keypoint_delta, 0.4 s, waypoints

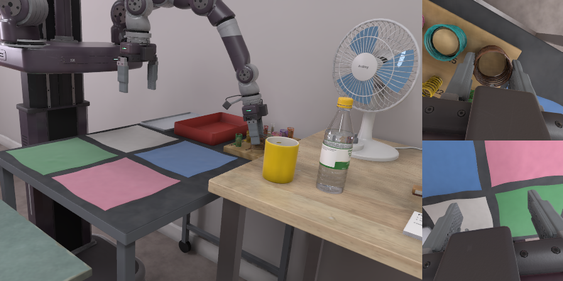R -200 176 1042, 0 100 0, -62 0 -78, 94. L 185 352 1185, 25 96 -10, -37 0 -93, 49. Base. Camera 421, 2 30 95, 100 -7 0

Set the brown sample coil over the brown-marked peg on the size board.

R500500500500500500500500500 L500512500503500505499500497 B500500500
